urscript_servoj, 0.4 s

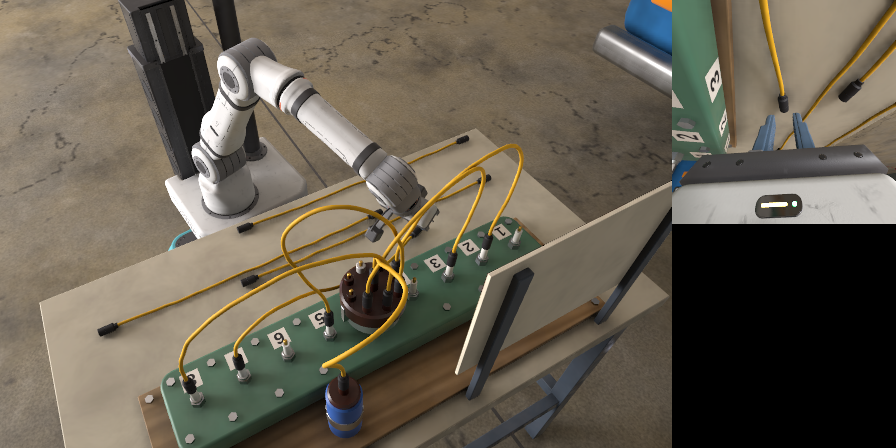R joints -12 25 81 29 77 79, 593 218 49, -12 46 -88, -96 -26 -1, 25. Torso joints 196. Base. Camera 1095 -310 867, -55 36 -76, 57 82 -3
servoj([-0.2034, 0.4427, 1.4087, 0.5108, 1.3494, 1.3746])
rq_move(198)
set_torso([0.196])
set_base([0.000, 0.000, 0.0000])

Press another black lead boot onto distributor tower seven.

servoj([-0.2037, 0.4427, 1.4217, 0.5177, 1.3366, 1.3706])
